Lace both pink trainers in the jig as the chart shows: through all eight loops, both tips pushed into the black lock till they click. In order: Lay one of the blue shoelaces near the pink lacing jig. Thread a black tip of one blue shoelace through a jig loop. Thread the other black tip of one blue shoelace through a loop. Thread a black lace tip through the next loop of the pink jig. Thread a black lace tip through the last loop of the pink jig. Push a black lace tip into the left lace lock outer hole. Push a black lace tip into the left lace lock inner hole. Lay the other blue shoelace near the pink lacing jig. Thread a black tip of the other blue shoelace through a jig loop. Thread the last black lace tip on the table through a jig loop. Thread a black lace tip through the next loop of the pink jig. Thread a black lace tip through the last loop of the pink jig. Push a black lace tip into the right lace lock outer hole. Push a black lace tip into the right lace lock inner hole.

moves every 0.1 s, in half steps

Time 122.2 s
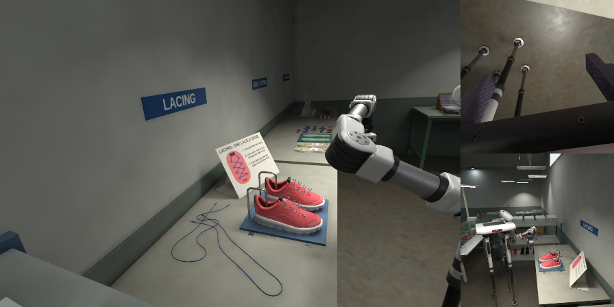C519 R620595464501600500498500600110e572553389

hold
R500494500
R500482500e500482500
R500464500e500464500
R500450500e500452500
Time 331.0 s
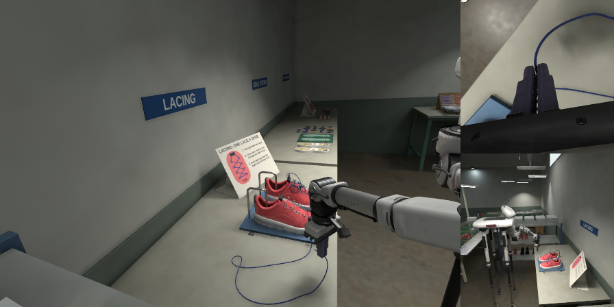C519 R565643403503600501419503442004e595563319

R557486587502444490500
R556486589502444488500
R554486589502444486500
R554486589502444486500
R554486591502444488500
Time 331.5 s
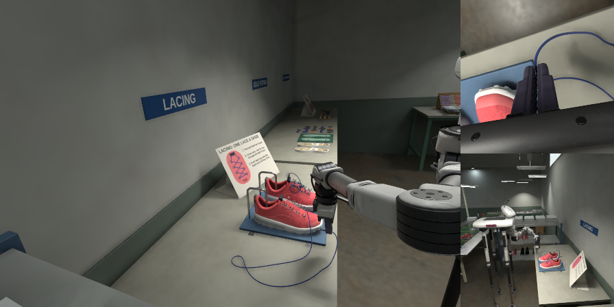C519 R579640427513599506458511410004e581565333

R552486591502442488500
R545486588504442487500e460520556
R531488576506440487500
R518488564510436486500
R498488553516428487500
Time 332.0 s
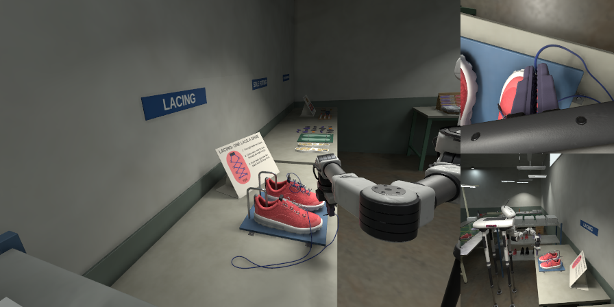C519 R588636447518596520513518402004e572569345

R480490545520420487500
R469488539522414487500
R465488536525414488500
R458492530523420491500e520536471
R453494525519428491500
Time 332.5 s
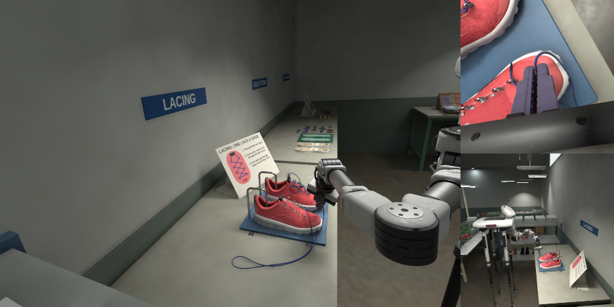C519 R579633456502588547576529442004e576576339

R448498520515438494500
R448504516512450498500
R453508509508462499500
R462510504506472499500
R476512500502482502500
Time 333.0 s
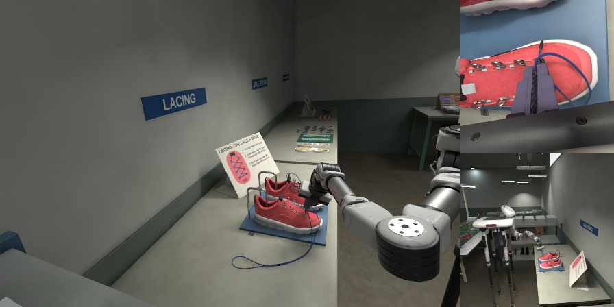C519 R567635459486584552592530476004e577583338

R490510498500492502500e504526499
R498506498e504522499
hold
hold
hold
R499504496
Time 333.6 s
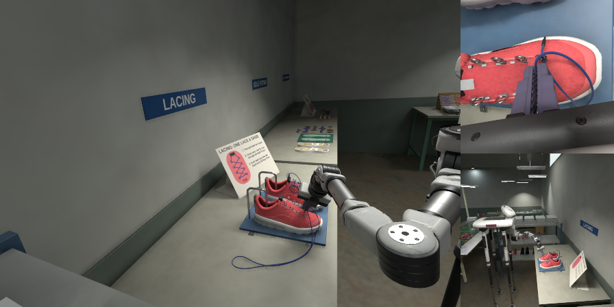C519 R567636459484584552593531478004e578587338

R499506490
R496508484
R493508481
R491508483
R494506487
